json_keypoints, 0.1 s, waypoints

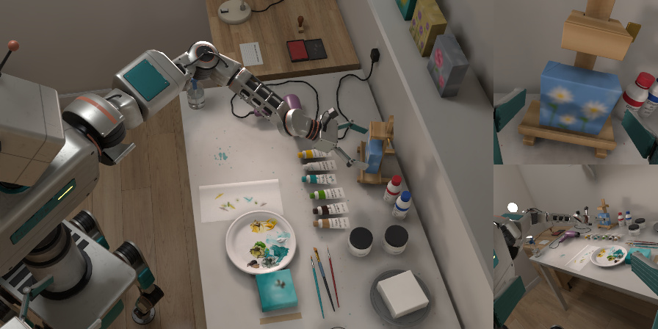R 415 -121 359, 3 98 -21, 99 -5 -10, 144. L 667 826 95, 80 46 -38, 50 -87 0, 134. Camera 1042 -301 1586, -35 46 -81, 81 59 -1
{"right": {"points": [412.2, -238.2, 384.5, 334.1, -116.9, 367.6, 496.9, -125.2, 350.5]}, "left": {"points": [570.7, 770.7, 141.1, 705.3, 759.4, 95.2, 628.1, 893.1, 95.5]}}

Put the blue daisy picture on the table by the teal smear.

{"right": {"points": [412.2, -238.4, 384.4, 334.0, -117.0, 367.6, 496.8, -125.2, 350.5]}, "left": {"points": [586.9, 778.6, 137.9, 721.4, 768.1, 91.5, 643.1, 901.2, 91.4]}}
